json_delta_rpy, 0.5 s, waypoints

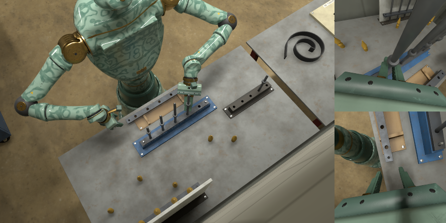R 298 -238 90, 0 34 -94, 100 0 0, 47. L 460 73 140, 59 -49 -64, -64 -77 -1, 12. Base. Camera 868 -253 1394, -33 17 -93, 55 83 -4

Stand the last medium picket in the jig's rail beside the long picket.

{"right": {"position": {"x": -0.1, "y": 0.3, "z": -0.1}}, "left": {"position": {"x": -0.5, "y": 0.5, "z": -31.9}, "rotation": {"roll": 0.1, "pitch": -0.1, "yaw": 0.0}, "grip": 0.00}}
